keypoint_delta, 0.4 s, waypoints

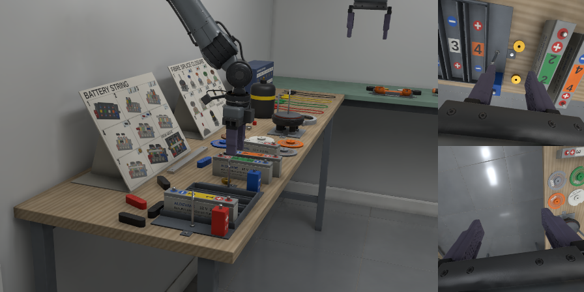R 456 93 1559, 0 100 0, -94 0 34, 94. L 58 400 1331, -1 100 0, 37 0 93, 49. Base. Camera 516, 1 29 96, 100 -3 0

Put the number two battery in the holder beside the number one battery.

R500500500 L524515566503500500502501501 B500500500
